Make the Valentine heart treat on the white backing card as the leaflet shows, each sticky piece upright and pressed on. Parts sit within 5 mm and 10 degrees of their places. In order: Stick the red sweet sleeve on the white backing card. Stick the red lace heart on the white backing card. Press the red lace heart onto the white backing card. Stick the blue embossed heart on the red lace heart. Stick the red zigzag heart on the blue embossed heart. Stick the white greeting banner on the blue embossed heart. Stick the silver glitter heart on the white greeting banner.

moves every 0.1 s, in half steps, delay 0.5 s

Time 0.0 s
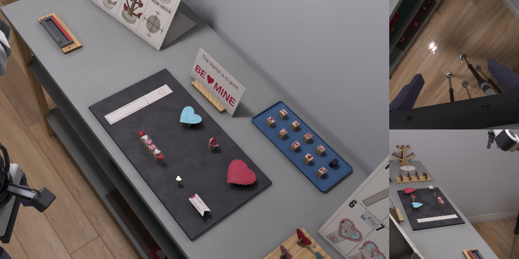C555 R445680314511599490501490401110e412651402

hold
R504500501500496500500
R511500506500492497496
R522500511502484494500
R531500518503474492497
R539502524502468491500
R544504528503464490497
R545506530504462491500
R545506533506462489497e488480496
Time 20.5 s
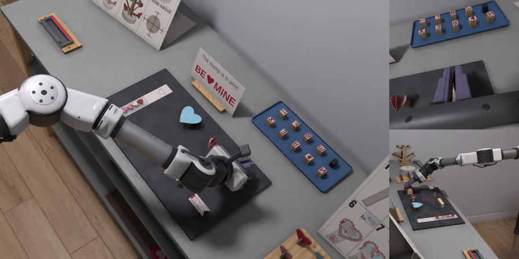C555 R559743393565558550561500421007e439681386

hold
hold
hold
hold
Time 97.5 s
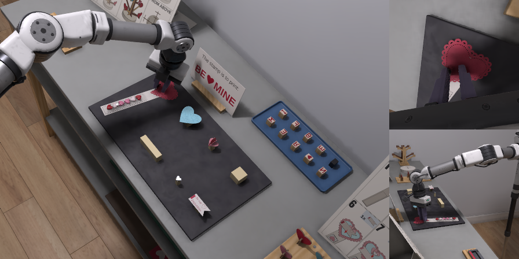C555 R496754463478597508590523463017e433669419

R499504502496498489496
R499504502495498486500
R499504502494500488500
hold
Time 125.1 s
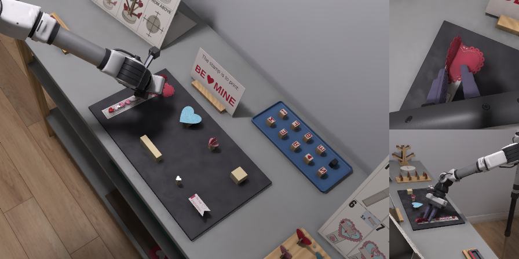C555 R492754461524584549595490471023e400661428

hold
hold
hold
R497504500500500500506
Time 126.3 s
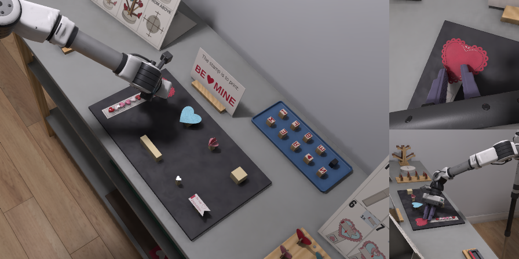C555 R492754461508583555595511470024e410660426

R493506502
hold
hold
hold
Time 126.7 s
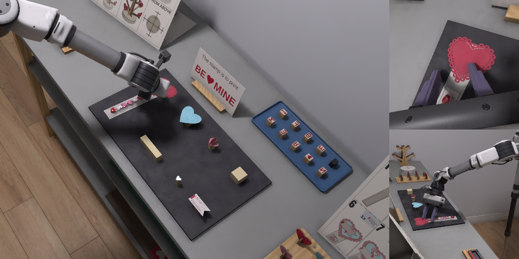C555 R491754461507583555595511470047e409659426

R497488500500500500500
R497470500501504498511
R505446496505514494500
R514436488507524490522e452482504
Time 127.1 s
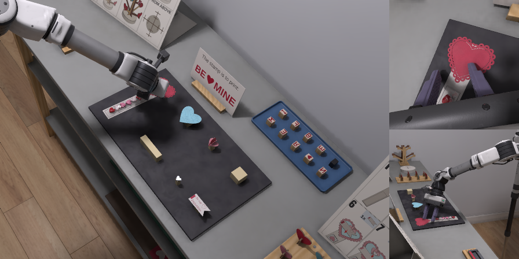C555 R490754461508583555595511470047e408659426

R535446473507530488500
R553466459508532486534
R565482446508534486500
R568494441508534486509
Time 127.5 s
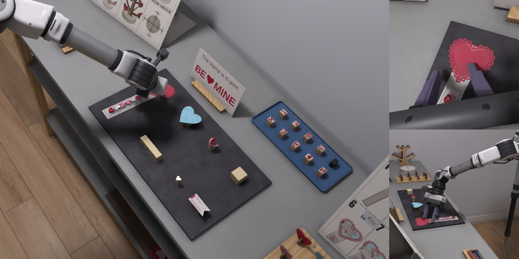C555 R490751461509583555595511469047e407657426

R570502442509534484500
R569504444511534486500e518524503
R562506446510532487500e519522501
R556506452507528488500e516524502
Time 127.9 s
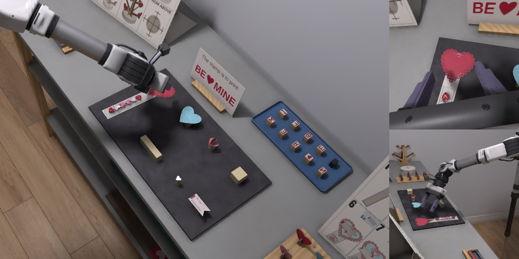C555 R497740456527579556587505451077e400654427

R541506465504520491500e517522500
R527504477504510495500
R514502488501504498500
hold
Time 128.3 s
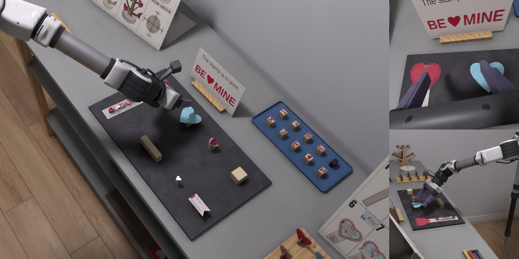C555 R511740444548571551572501431086e404658427

hold
hold
R503510502500500500493
R506522505500500500492
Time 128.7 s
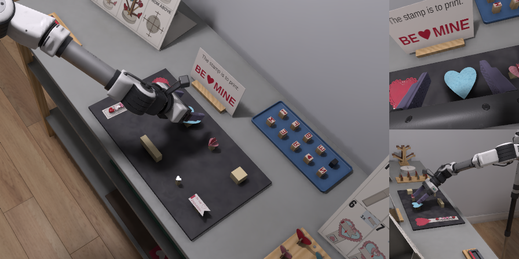C555 R521741436559566546561500421086e407662427

R506532505
R504536505501498498500
R502528501
R500516500
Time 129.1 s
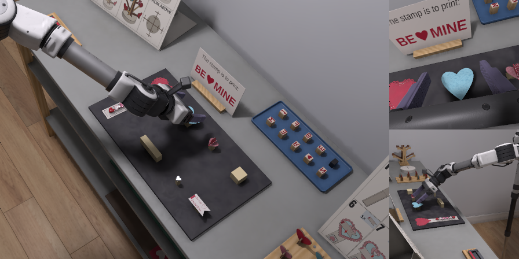C555 R521741435560566546561500421086e408662427

R500506500
hold
hold
R500500500500500500484
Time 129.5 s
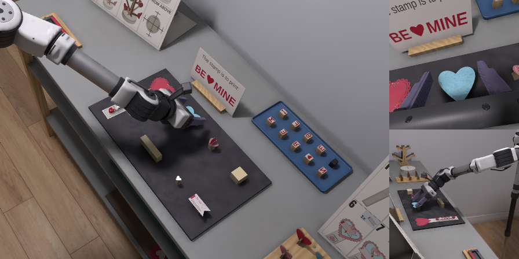C555 R522748437560565547562500421078e409668428

hold
hold
hold
hold
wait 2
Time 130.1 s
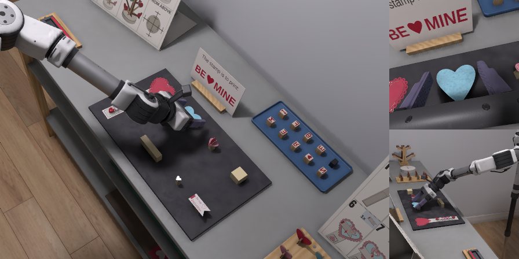C555 R522749436560565547562500421078e409670428

hold
R500484500e498482499
R499468502e497470498
R486456512500502500500e481458499
R468456526
R447468548498504499500
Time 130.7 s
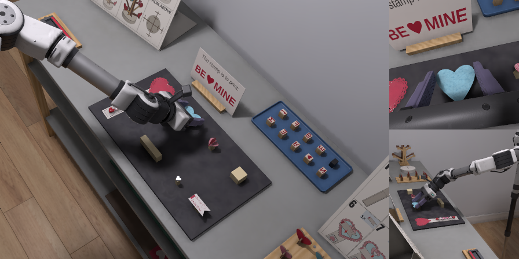C555 R522749436560565547561500421066e409670428

R430488561e424476506
R423508567500504500500e422486505
R424520566500504500500e429498502
R433532560500504500500e436512502
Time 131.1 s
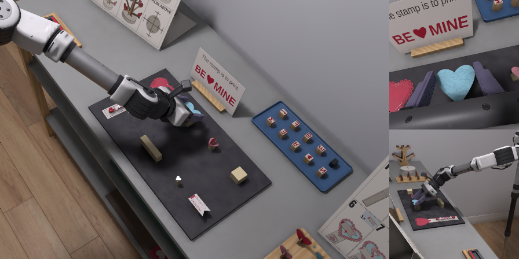C555 R521744437560565546561500421066e408664428

R442536552500504500500
R459530535
R475518521e474518501
R488510509e484514501
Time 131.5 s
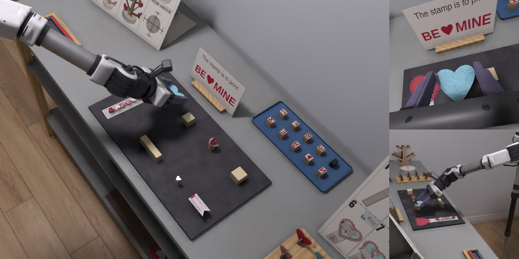C555 R508740449561565545559500419066e393659429

hold
hold
hold
R513502510
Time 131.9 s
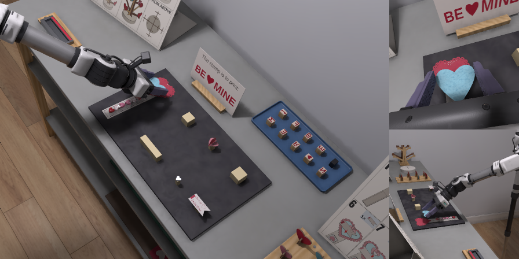C555 R495747460562565543557499418066e381662429

R526508519500502500500
R532520524
R529530521500502503500
R519526511
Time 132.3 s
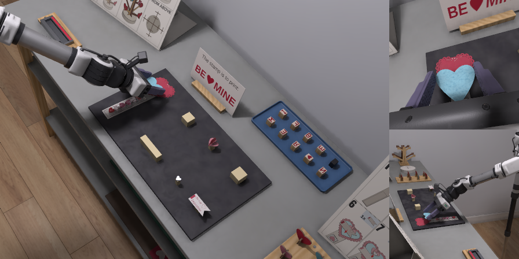C555 R494748461562565543557500418066e380664429

R506516505500500500511
hold
R499502502
hold
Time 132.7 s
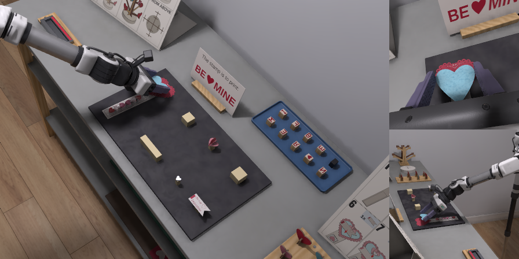C555 R498750464563566542556500417066e384666430

hold
hold
R500490500e501484498
R498484499500500500478
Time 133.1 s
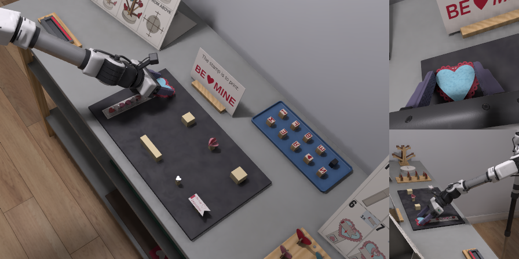C555 R500754466562566542556500417066e387669430

R497488498
R495496496500500500460
R495500496500500500461
R494500495500500500460
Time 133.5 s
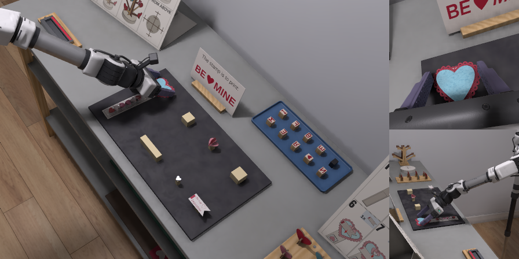C555 R500754466562566542556500417077e387669430

R494500495500500500468
R494500495500500500479
R494500495
R494500495
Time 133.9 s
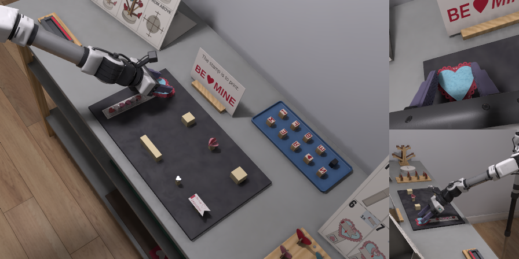C555 R500752465562566542556500417050e387667430

R497504498
R498506499
R500510500
R500510500
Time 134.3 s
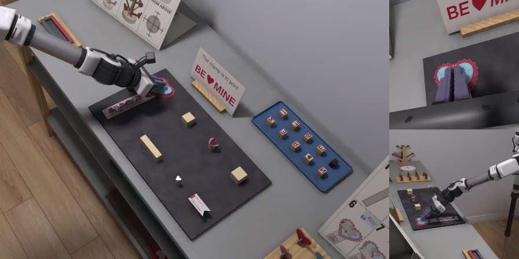C555 R498752464562566542556500417004e385667430

hold
Re494512501
hold
hold
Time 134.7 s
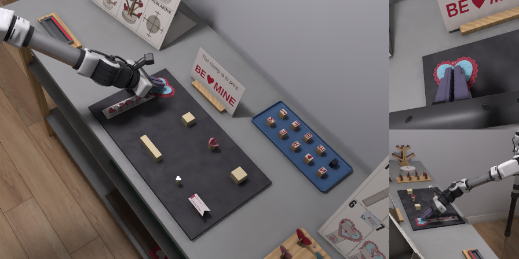C555 R498753464562566542556500417004e384668430

R500506500
R500508500
hold
hold
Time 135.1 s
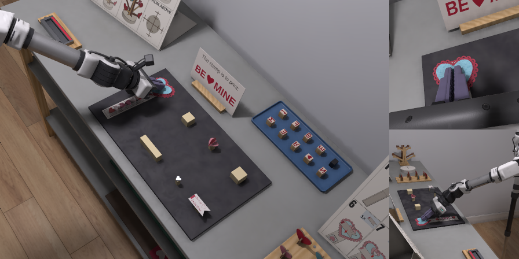C555 R498753464562566542556500417004e384670430

R500494500
R501478498499500502507
R504450495500500500500e502448494
R508434489500500500515e509438492
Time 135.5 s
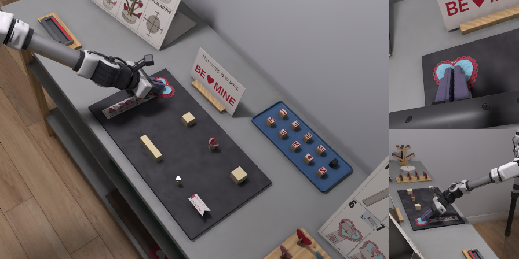C555 R498753464563565542556500417004e383671430

R521442471500498500500e518454493
R538460451500498500510e530478497
R552482434500498500500e544500500
R559494424500496500510e556512502
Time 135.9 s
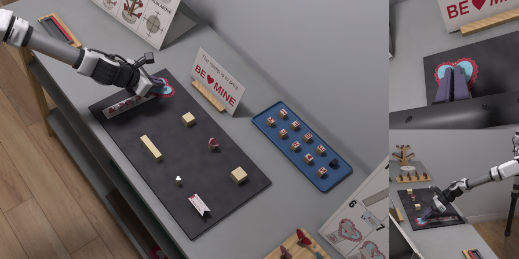C555 R498751464562566542556500417004e383669430

R563502418e564518500
R563500418500498500507e570516497
R563502418500498500500e575520493
R562502419500496500500e574520490
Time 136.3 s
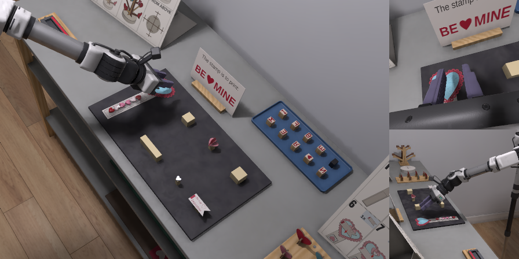C555 R504740456562566543557500418029e386659429

R562502419e578518485
R561500418501498498500e579516481
R555500426501498498500e573516479
R548500438500498500500e564510478
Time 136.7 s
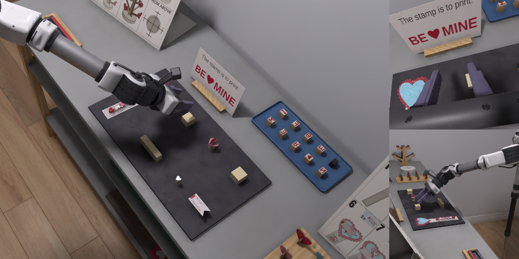C555 R517739439561566544559500419046e399662429

R535502456e545510483
R520500473e528508489
R508500489
R504500495500500500500
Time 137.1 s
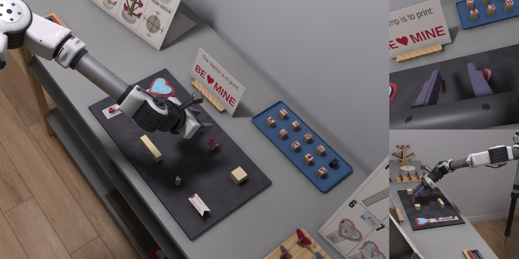C555 R530740422561565546560500420046e416666426

R500500500
hold
hold
hold
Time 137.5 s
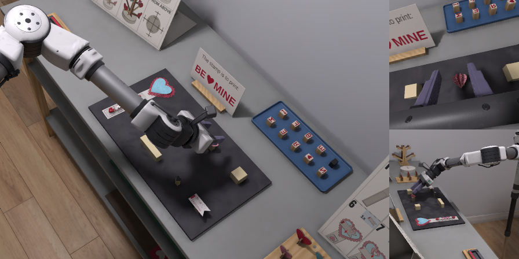C555 R537740413560565546561500421046e426668422

R503508502500500500476
R506518502
R506528502
R504528501501500498500
R502522501
R500514500
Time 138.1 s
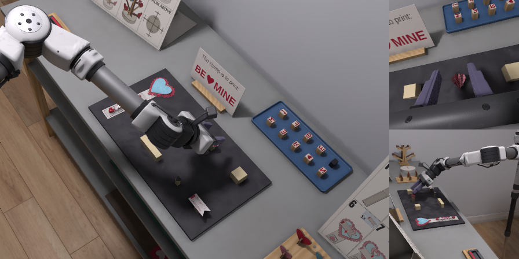C555 R537740413560565546561500421046e426668422

hold
hold
R500500500500500500486
hold
